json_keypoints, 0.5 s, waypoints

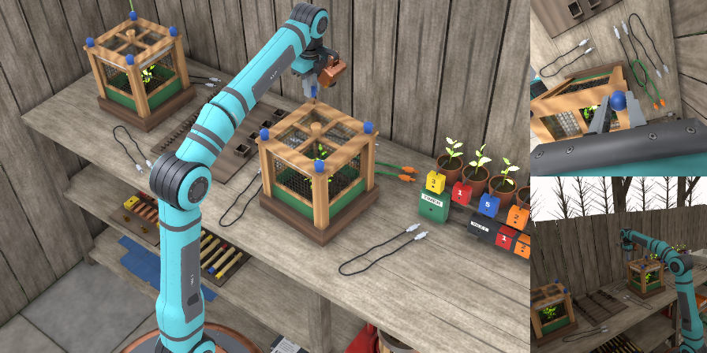R 709 22 1162, 0 0 -100, 100 -8 0, 24. Base. Camera -481 -971 2298, 51 52 -69, 66 -75 -9
{"arm": {"points": [709.3, 21.9, 1282.1, 687.2, 23.8, 1162.1, 731.3, 20.4, 1162.1]}, "base": [0.0, 0.0, 0.000]}

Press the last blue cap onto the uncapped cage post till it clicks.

{"arm": {"points": [707.2, 18.1, 1274.3, 692.2, 19.3, 1154.3, 721.3, 17.1, 1154.2]}, "base": [0.0, 0.4, 0.000]}
